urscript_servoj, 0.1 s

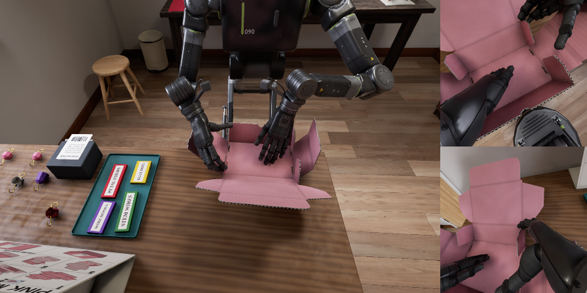R joints 24 13 -6 110 43 -88 49, 484 -102 878, -11 74 -66, 96 -10 -27, 96, tips 15 -27 114, 21 120 115, 7 125 114, -12 122 112, -28 118 91. L joints 50 31 -62 115 53 -84 72, 371 20 821, -43 -31 -85, -90 14 41, 30, tips 55 -104 75, 27 -144 97, 4 -153 102, -17 -144 97, -40 -122 86. Torso joints 267. Base. Camera 1007 -70 1454, -67 -8 -74, -7 100 -4
servoj([0.4188, 0.2305, -0.1086, 1.9217, 0.7424, -1.5324, 0.8555]) # right
rq_move(0) # right
set_thumb([0.015, -0.027, 0.114]) # right
set_index([0.021, 0.120, 0.115]) # right
set_middle([0.007, 0.125, 0.114]) # right
set_ring([-0.012, 0.122, 0.112]) # right
set_little([-0.028, 0.118, 0.091]) # right
servoj([0.8687, 0.5445, -1.0746, 2.0029, 0.9276, -1.4622, 1.2498]) # left
rq_move(176) # left
set_thumb([0.055, -0.104, 0.075]) # left
set_index([0.027, -0.144, 0.097]) # left
set_middle([0.004, -0.153, 0.102]) # left
set_ring([-0.017, -0.144, 0.097]) # left
set_little([-0.040, -0.122, 0.086]) # left
set_torso([0.267])
set_base([0.000, 0.000, 0.0000])

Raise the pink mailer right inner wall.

servoj([0.3447, 0.2388, -0.1012, 2.0252, 0.7340, -1.5361, 0.8737]) # right
set_thumb([0.015, -0.028, 0.114]) # right
set_middle([0.004, 0.121, 0.116]) # right
set_ring([-0.012, 0.121, 0.112]) # right
servoj([0.8656, 0.5312, -1.0734, 1.9357, 1.0114, -1.4792, 1.2217]) # left
rq_move(215) # left
set_index([0.027, -0.143, 0.096]) # left
set_middle([-0.002, -0.139, 0.115]) # left
set_ring([-0.020, -0.144, 0.098]) # left
set_little([-0.040, -0.123, 0.085]) # left
